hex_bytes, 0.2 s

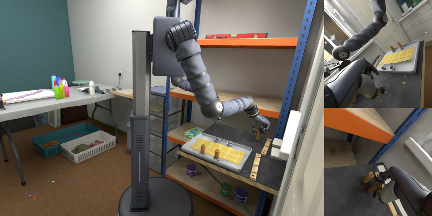R 587 431 962, 4 100 1, 100 -4 4, 14, tips 15 32 124, 24 61 126, 6 61 126, -9 41 61, -21 40 55. L 365 392 1045, 4 90 -43, -8 44 90, 21, tips 15 -22 124, 15 -72 125, 7 -43 74, -10 -40 66, -21 -39 60. Base. Camera 482, 1 29 96, 100 -4 0

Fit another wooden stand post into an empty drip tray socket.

7F06EA719800800800FFF8048147FA8008008008008008007F48007EA7FB7FD7ED800800800800800800C8F800800800800800800800800800800800800800800800800800800
